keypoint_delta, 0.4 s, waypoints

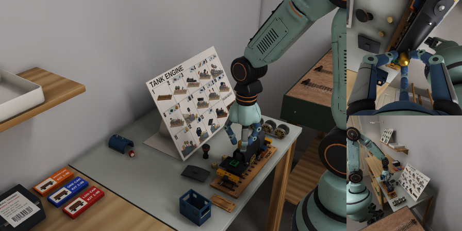R 192 617 834, 0 100 0, 81 0 -58, 32, tips 0 -24 146, 21 12 147, -21 12 146. Base. Camera 744, -2 52 85, 100 3 0

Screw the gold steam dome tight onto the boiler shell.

R500499500486500461514500538t500500500i500500500m500500500 B500500500
